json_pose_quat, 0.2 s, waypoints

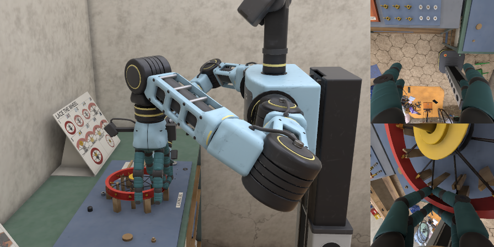R 395 -136 87, 3 57 -82, -25 -79 -56, 0, tips 19 -8 130, 19 7 130, -19 6 129, -19 -5 129. L 332 340 334, 0 0 -100, 0 -100 0, 112, tips 19 66 131, 19 -66 131, -19 -66 131, -19 66 131. Base. Camera 201 1058 683, 8 -95 -30, -100 -8 -2
{"right": {"position": [0.395, -0.136, 0.087], "rotation": [0.300, -0.945, 0.126, 0.026], "gripper": 0.000, "thumb": [0.019, -0.008, 0.130], "index": [0.019, 0.007, 0.130], "middle": [-0.019, 0.006, 0.129], "ring": [-0.019, -0.005, 0.129]}, "left": {"position": [0.332, 0.340, 0.334], "rotation": [0.001, -1.000, 0.000, 0.001], "gripper": 0.112, "thumb": [0.019, 0.066, 0.131], "index": [0.019, -0.066, 0.131], "middle": [-0.019, -0.066, 0.131], "ring": [-0.019, 0.066, 0.131]}, "base": [0.000, 0.000, 0.000]}

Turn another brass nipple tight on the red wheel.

{"right": {"rotation": [0.285, -0.949, 0.133, 0.029], "thumb": [0.018, 0.006, 0.123], "index": [0.019, -0.016, 0.117], "middle": [-0.019, -0.013, 0.118], "ring": [-0.019, 0.014, 0.118]}, "left": {"position": [0.331, 0.340, 0.334]}}
